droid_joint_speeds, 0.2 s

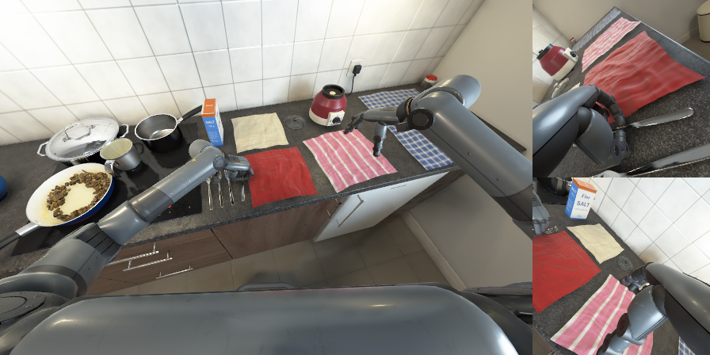R joints 8 71 -2 122 71 -68 10, 535 -321 1119, -1 1 -100, 90 43 0, 96, tips 17 -13 122, 29 106 123, 6 107 125, -18 107 121. L joints 27 38 -43 98 61 -57 -26, 550 81 900, 1 0 -100, -38 92 -1, 0, tips 17 -36 107, 25 -54 109, 6 -44 69, -13 -40 61. Torso joints 776. Base. Head -2 55. Camera 122 -3 1520, 57 -2 -82, -3 -100 0

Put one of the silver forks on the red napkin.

[0.00, 0.00, 0.00, 0.00, 0.00, 0.00, 0.00, 0.00, 0.000, 0.000, 0.000, 0.000, 0.000, 0.000, 0.000, 0.000, 0.000, 0.000, 0.000, 0.000, 0.00, 0.01, 0.01, 0.02, 0.00, -0.02, 0.01, 1.00, 0.000, 0.000, 0.000, 0.000, 0.000, 0.000, 0.000, 0.000, -0.005, 0.000, 0.000, -0.005, 0.000, 0.000, 0.000, 0.00, 0.00, 0.00]
